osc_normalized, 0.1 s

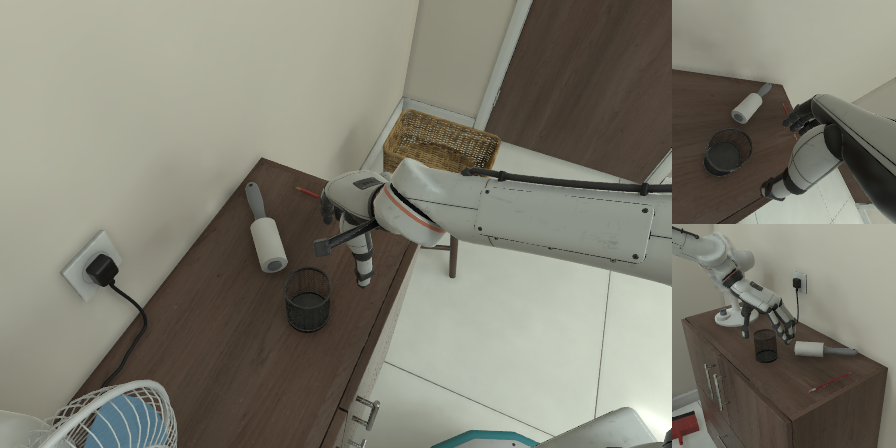R 560 260 140, 0 -1 -100, 100 1 0, 118, tips 21 -3 177, 30 136 178, 6 136 178, -18 137 173, -39 135 152. Camera 150 459 797, 56 -24 -80, -35 -93 3

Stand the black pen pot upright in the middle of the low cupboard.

[-0.026, 0.068, -0.057, 0.006, 0.002, 0.040, -0.73, 0.000, 0.000, 0.000, 0.000, 0.000, 0.000, 0.000, 0.000, 0.000, 0.000, 0.000, 0.000, 0.000, 0.000, 0.000]
